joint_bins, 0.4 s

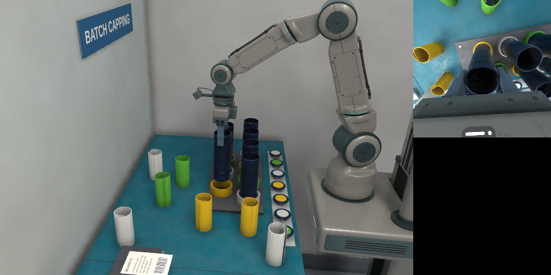R joints -11 12 -20 115 5 54 -8, 474 -47 226, 0 0 -100, -6 -100 0, 59. Torso joints 489. Base. Camera 369 1061 756, 13 -89 -43, -99 -14 0

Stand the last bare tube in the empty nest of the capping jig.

130 129 128 130 130 125 124 122 128 128 128 128
